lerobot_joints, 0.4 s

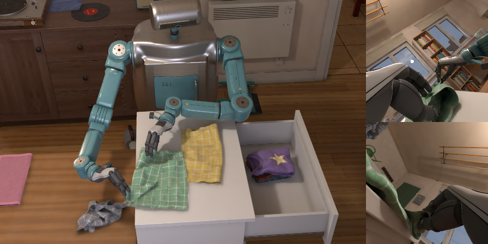R joints 61 18 -9 41 123 -53 -98, 748 -206 234, 64 65 -41, 29 29 91, 0, tips 15 40 126, 23 50 126, 4 47 126. L joints 79 9 -83 104 -7 -72 78, 569 -113 247, 63 -26 -73, -68 28 -68, 30, tips 15 -24 124, 21 -70 125, 4 -70 125. Torso joints 241. Base. Camera 1986 -29 1600, -76 2 -65, 5 100 -2
{"right_j1.pos": 61.2, "right_j2.pos": 17.7, "right_j3.pos": -9.1, "right_j4.pos": 41.3, "right_j5.pos": 123.0, "right_j6.pos": -53.0, "right_j7.pos": -97.6, "right_grip.pos": 0, "right_thumb_x.pos": 15.3, "right_thumb_y.pos": 39.6, "right_thumb_z.pos": 125.9, "right_index_x.pos": 22.7, "right_index_y.pos": 50.3, "right_index_z.pos": 125.7, "right_middle_x.pos": 4.2, "right_middle_y.pos": 47.3, "right_middle_z.pos": 125.7, "left_j1.pos": 78.9, "left_j2.pos": 8.9, "left_j3.pos": -83.5, "left_j4.pos": 104.3, "left_j5.pos": -6.8, "left_j6.pos": -72.2, "left_j7.pos": 77.9, "left_grip.pos": 32, "left_thumb_x.pos": 15.3, "left_thumb_y.pos": -24.2, "left_thumb_z.pos": 124.3, "left_index_x.pos": 20.8, "left_index_y.pos": -69.7, "left_index_z.pos": 125.0, "left_middle_x.pos": 3.8, "left_middle_y.pos": -69.6, "left_middle_z.pos": 125.3, "t1.pos": 241.1, "forward.pos": 0.0, "left.pos": 0.0, "turn_left.pos": 0.0}

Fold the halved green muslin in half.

{"right_j1.pos": 61.2, "right_j2.pos": 17.6, "right_j3.pos": -9.0, "right_j4.pos": 41.2, "right_j5.pos": 123.0, "right_j6.pos": -53.1, "right_j7.pos": -97.7, "right_grip.pos": 0, "right_thumb_x.pos": 16.0, "right_thumb_y.pos": 50.0, "right_thumb_z.pos": 122.2, "right_index_x.pos": 21.0, "right_index_y.pos": 42.6, "right_index_z.pos": 122.8, "right_middle_x.pos": 4.5, "right_middle_y.pos": 45.1, "right_middle_z.pos": 124.9, "left_j1.pos": 81.3, "left_j2.pos": 16.1, "left_j3.pos": -83.2, "left_j4.pos": 108.3, "left_j5.pos": 0.4, "left_j6.pos": -63.7, "left_j7.pos": 75.5, "left_grip.pos": 32, "left_thumb_x.pos": 15.4, "left_thumb_y.pos": -24.5, "left_thumb_z.pos": 124.4, "left_index_x.pos": 20.7, "left_index_y.pos": -69.7, "left_index_z.pos": 124.9, "left_middle_x.pos": 3.8, "left_middle_y.pos": -69.6, "left_middle_z.pos": 125.2, "t1.pos": 241.4, "forward.pos": 0.0, "left.pos": 0.0, "turn_left.pos": 0.0}
